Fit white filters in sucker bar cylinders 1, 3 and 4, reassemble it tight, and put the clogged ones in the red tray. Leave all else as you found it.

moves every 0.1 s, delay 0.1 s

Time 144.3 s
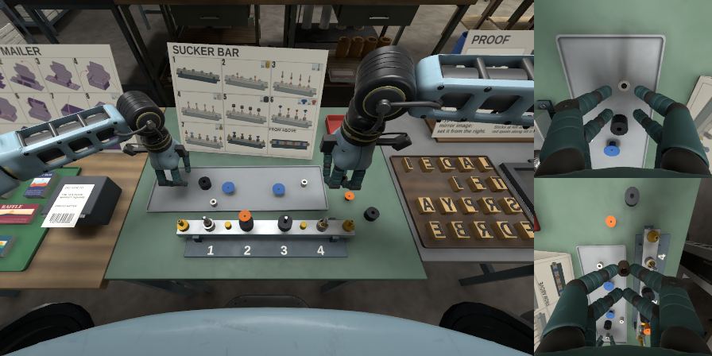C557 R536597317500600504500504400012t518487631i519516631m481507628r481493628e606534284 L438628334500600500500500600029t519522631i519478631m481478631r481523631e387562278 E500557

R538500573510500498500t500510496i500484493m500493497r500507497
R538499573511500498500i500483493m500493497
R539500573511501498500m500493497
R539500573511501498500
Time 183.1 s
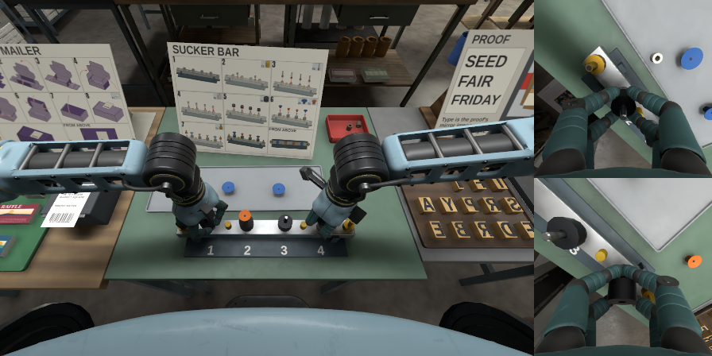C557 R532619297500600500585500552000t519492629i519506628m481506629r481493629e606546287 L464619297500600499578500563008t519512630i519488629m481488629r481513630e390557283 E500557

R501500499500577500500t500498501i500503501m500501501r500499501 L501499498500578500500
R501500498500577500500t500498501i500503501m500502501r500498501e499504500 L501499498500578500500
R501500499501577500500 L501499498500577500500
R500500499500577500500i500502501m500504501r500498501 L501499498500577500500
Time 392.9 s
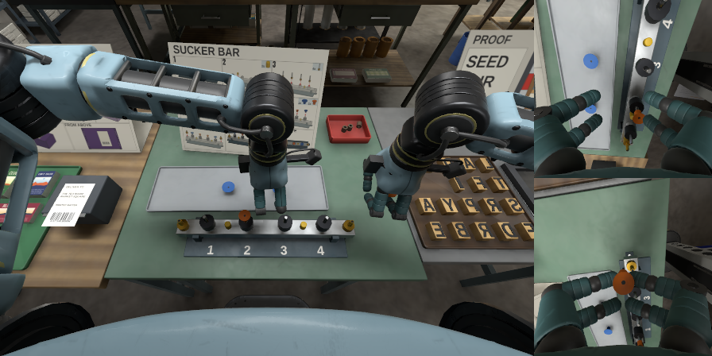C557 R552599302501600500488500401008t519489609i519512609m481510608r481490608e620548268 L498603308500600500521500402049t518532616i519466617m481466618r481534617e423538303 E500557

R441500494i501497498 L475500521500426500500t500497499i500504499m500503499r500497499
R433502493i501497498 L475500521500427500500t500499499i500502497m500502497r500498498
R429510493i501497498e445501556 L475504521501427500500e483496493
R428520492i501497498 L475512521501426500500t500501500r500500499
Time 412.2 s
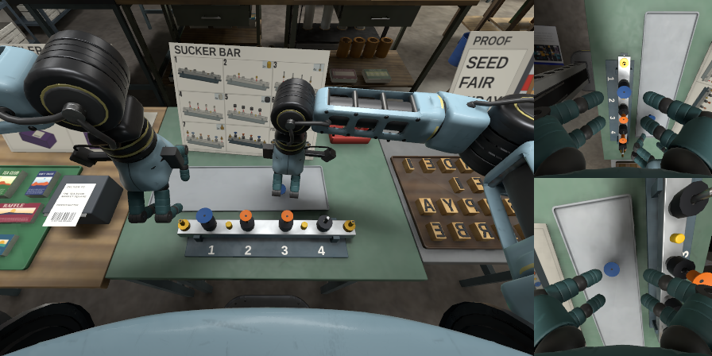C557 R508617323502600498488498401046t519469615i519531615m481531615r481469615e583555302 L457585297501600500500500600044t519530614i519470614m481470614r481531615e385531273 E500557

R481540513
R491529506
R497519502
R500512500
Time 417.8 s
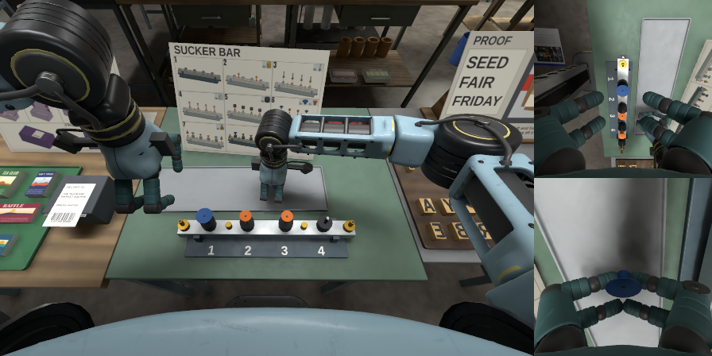C557 R503634327501600500488500401009t519488608i519513608m481507605r481492605e574564303 L456580298501600500500500600044t519530614i519470614m481470614r481531615e384529272 E500557

R501485499
R501470499
R502457498
R506447493500499502500
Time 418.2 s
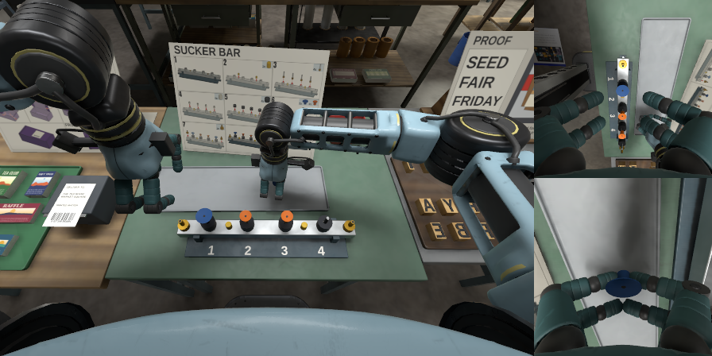C557 R503626327501600500488500401009t519488608i519513608m481507605r481492605e575561303 L456580298501600500500500600044t519530614i519470614m481470614r481531615e384529271 E500557

R511444485500499505500
R521452473500500510500
R530463462500500514500
R538478454500500517500
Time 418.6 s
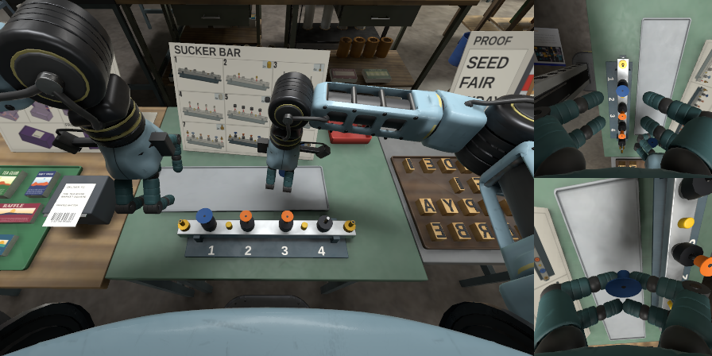C557 R507611322494600501488500401009t519488608i519513608m481507605r481492605e582556302 L456580298501600500500500600044t519530614i519470614m481470614r481531615e384529271 E500557

R542490449500500519500
R541502448500500519500
R537509452500500517500
R528511463500500513500
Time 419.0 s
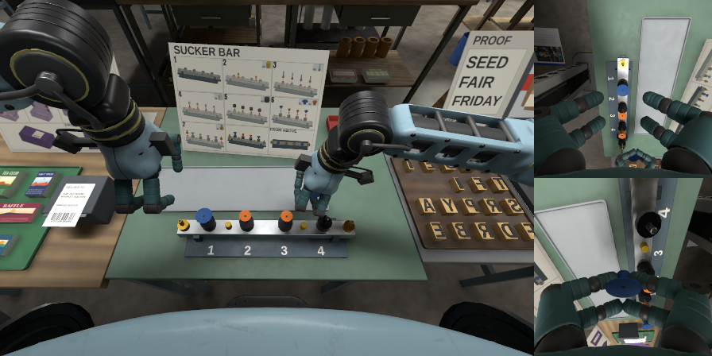C557 R520607306472596502488499401009t519488608i519513608m481507605r481492605e606557287 L456580298501600500500500600044t519530614i519470614m481470614r481531615e384529271 E500557

R518509475499500508500 L500500499
R510507486499499505500
R505504492
R503503495
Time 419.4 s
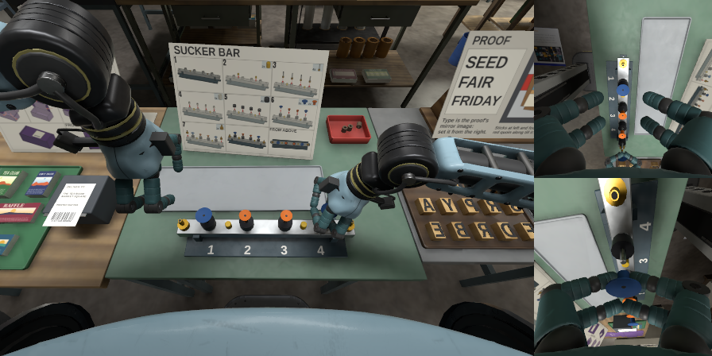C557 R526610299463593502489498401009t519488608i519513608m481507605r481492605e617558272 L456580298500600500500500600044t519530614i519470614m481470614r481531615e384529272 E500557

hold
R501500498
hold
hold
hold
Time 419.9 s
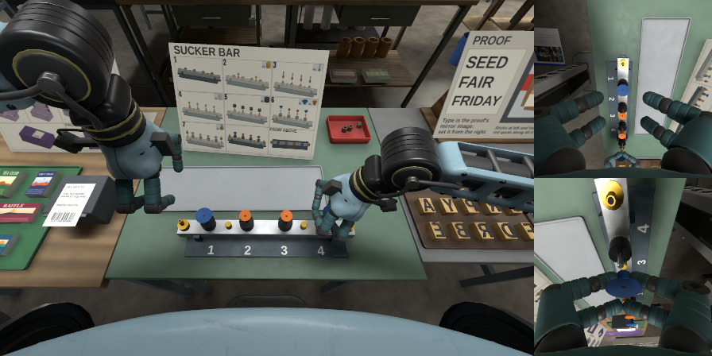C557 R526611298462593502489497401009t519488608i519513608m481507605r481492605e618558270 L456580298500600500500500600044t519530614i519470614m481470614r481531615e384529272 E500557

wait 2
R500500500
hold
R500501501
R500502501
R500503501
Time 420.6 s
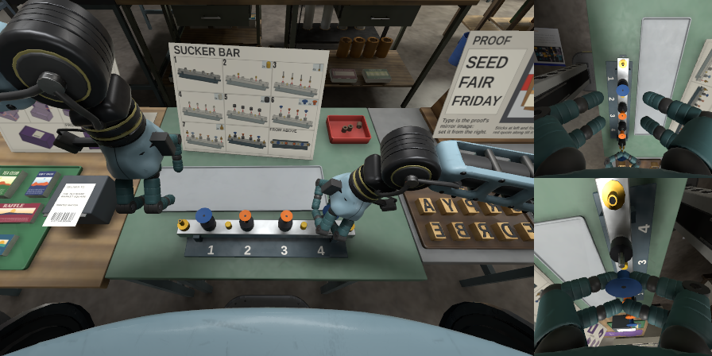C557 R526611298462593501489497401009t519488608i519513608m481507605r481492605e618558270 L456580298500600500500500600044t519530614i519470614m481470614r481531615e384529272 E500557

R500504500
R500505499
R500505499
R500505499
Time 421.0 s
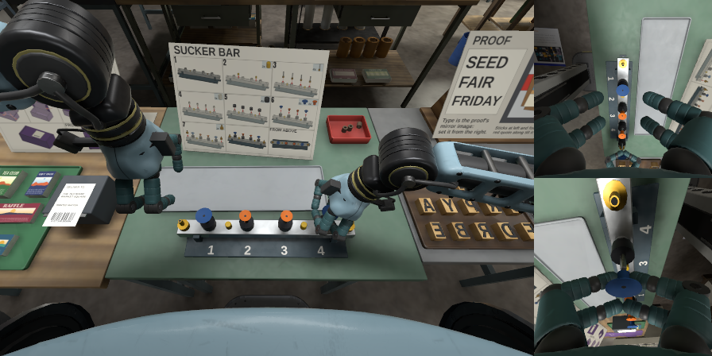C557 R526612298462593501489497401009t519488608i519513608m481507605r481492605e618558270 L456580298500600500500500600044t519530614i519470614m481470614r481531615e384529272 E500557

R500505499
R500504499
R500503499
hold
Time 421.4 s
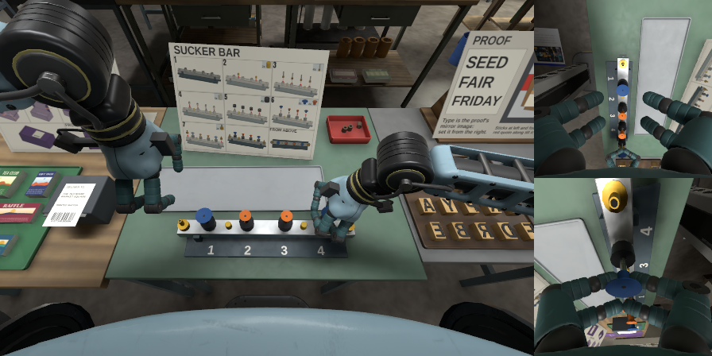C557 R526614298462593501489497401009t519488608i519513608m481507605r481492605e618559270 L456580298500600500500500600044t519530614i519470614m481470614r481531615e384529272 E500557

hold
hold
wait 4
R500502499t500502499i500496498
R500504499t500500499i500500499
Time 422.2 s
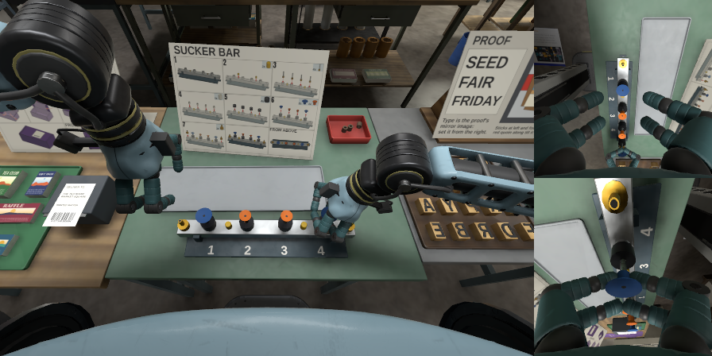C557 R526615298462593502489497401009t519488609i519513608m481507605r481492605e618559270 L456580298500600500500500600044t519530614i519470614m481470614r481531614e384529272 E500557

R500503499t500498500i500502500m500502500r500498500
Rt500496500i500504500m500505500r500495500
R500499499t500489500i500510500m500513501r500488501
Rt500481506i500521508m500521509r500480509
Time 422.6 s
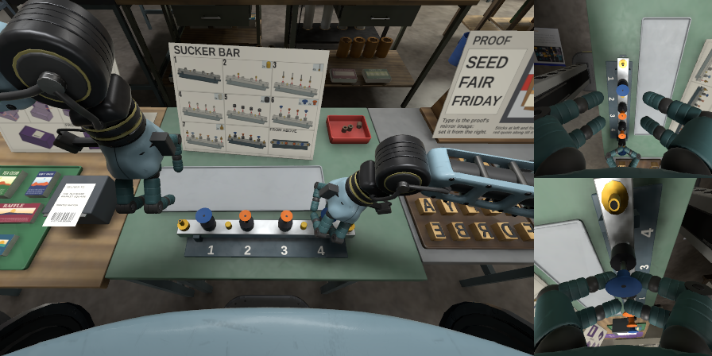C557 R526616299462593502489497401015t519485609i519516609m481510605r481489605e618560270 L456580298500600500500500600044t519530614i519470614m481470614r481531615e384529272 E500557

Rt500485506i500514506m500519509r500482509
Rt500492505
Rr500493503
hold
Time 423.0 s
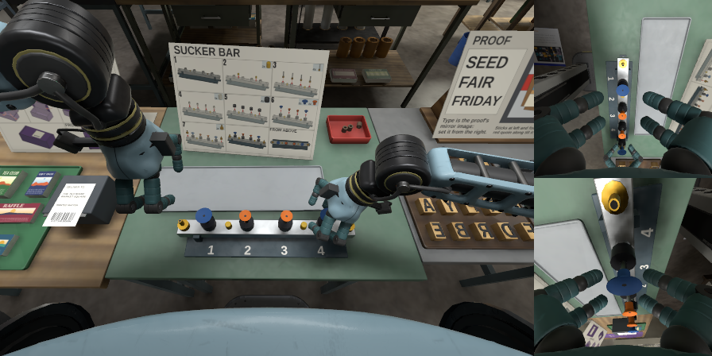C557 R526615299462593502489497401046t519469615i519531615m481529614r481471614e618559270 L456580298500600500500500600044t519530614i519470614m481470614r481531615e384529272 E500557

R500498499m500502501
R500496499
R500491499
R500486498e501492501
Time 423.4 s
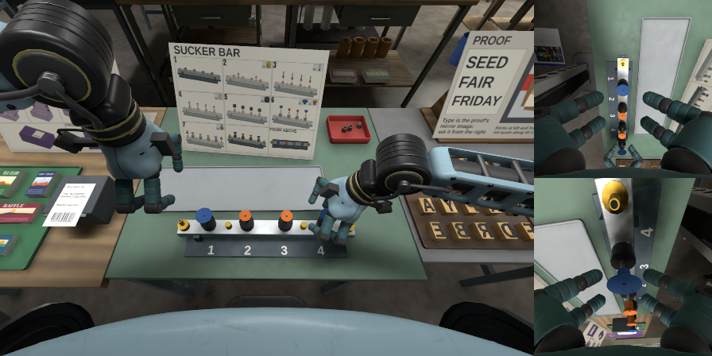C557 R526615298462593502489497401046t519469615i519531615m481531615r481469615e618559270 L456580298500600500500500600044t519530614i519470614m481470614r481531615e384529272 E500557

R500479498
R499475497500500498500
R499478495499500492500
R499486492499500486500
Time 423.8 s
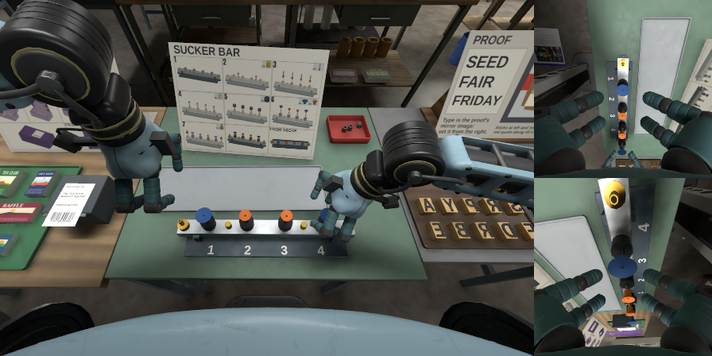C557 R526608298464593502489498401046t519469615i519531615m481531615r481469615e618556270 L456580298500600500500500600044t519530614i519470614m481470614r481531615e384529272 E500557

R500493487499500480500
R500498483499500476500
R501504482499500476500
R500510483499500480500
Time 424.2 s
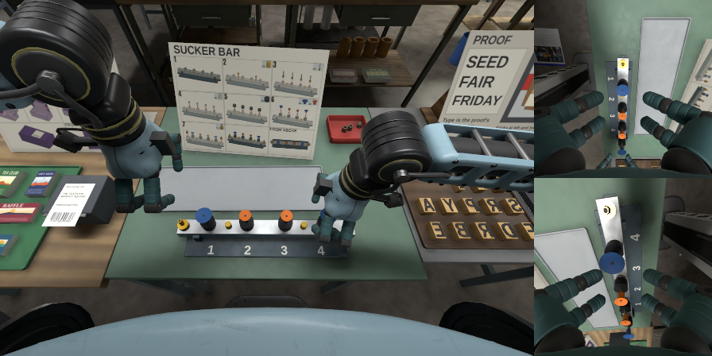C557 R527605294485599500489499401046t519469615i519531615m481531615r481469615e612555280 L456580298500600500500500600044t519530614i519470614m481470614r481531615e384529272 E500557

R500516488499500486500
R500518493
R501516497
R501513499
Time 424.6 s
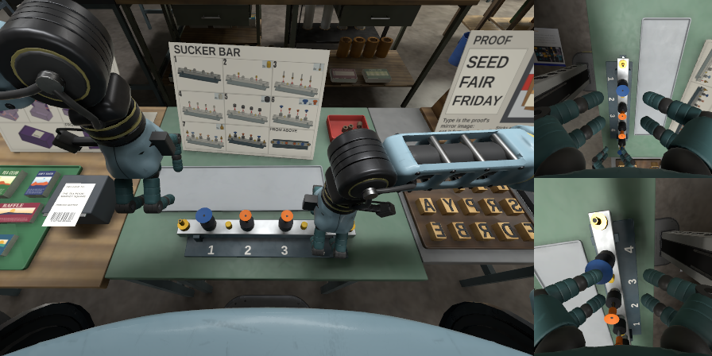C557 R527611290501600500489500401045t519470614i519531615m481531615r481469615e603556289 L456580298500600500500500600044t519530614i519470614m481470614r481531615e384529272 E500557

R501510500
R501510500t500498502
Rt500497503
Rt500495504
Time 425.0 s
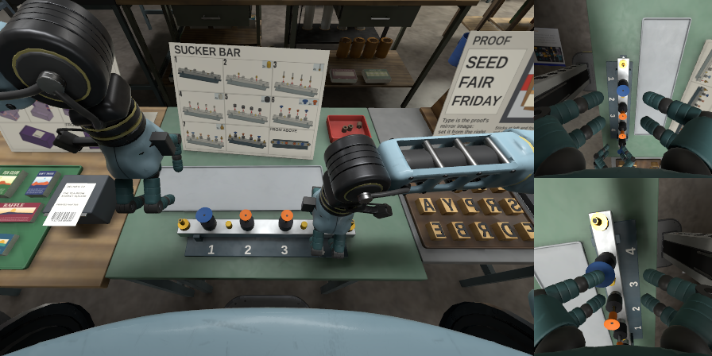C557 R528612291502600501489501401043t519472612i519531615m481531615r481469615e603557290 L456580298501600500500500600044t519530614i519470614m481470614r481531615e384529272 E500557

R501508498
Rt500494505
Rt500493505
Rt500492506
R501505498
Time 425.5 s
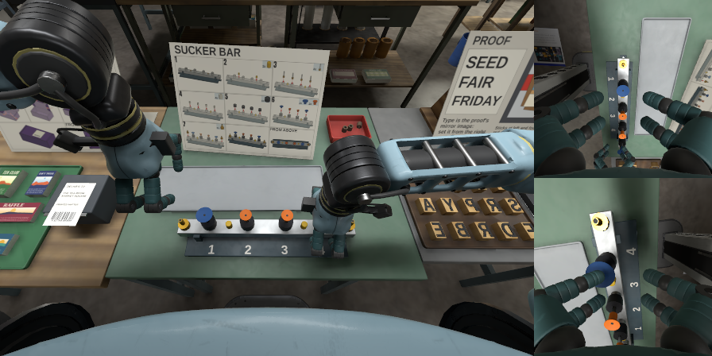C557 R528612291502600502489502401043t519472612i519531615m481531615r481469615e603557290 L456580298501600500500500600044t519530614i519470614m481470614r481531615e384529272 E500557

R501499498t500491506
R503488500i500499499m500499499r500500499
R506474502t500494504e507484495
R515457507t500498501
